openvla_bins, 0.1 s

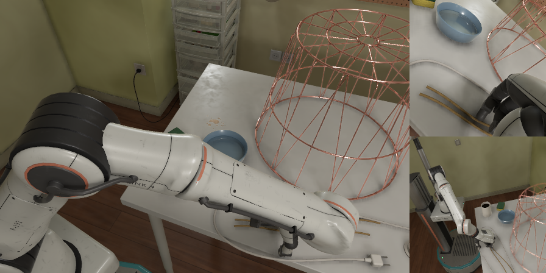R 200 256 757, -3 77 64, 18 -62 76, 42, tips 20 23 173, 22 111 175, 9 62 105, -14 57 94, -30 56 84. Camera 756, 0 -68 -74

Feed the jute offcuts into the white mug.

128 127 128 128 128 128 78 128 128 128 128 127 126 128 128 128 128 128 128 128 128 128
